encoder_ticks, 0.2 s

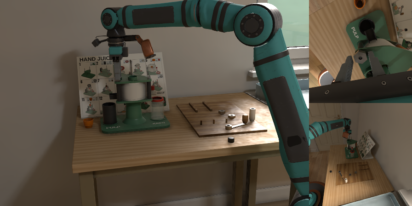R joints -41 16 76 0 87 146, 638 503 227, 0 0 -100, 96 -27 0, 37. Camera -672 712 505, 92 -25 -29, -27 -96 -3
1581,2235,2918,2049,3035,3714,37

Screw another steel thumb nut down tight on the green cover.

1581,2236,2913,2049,3040,3718,42
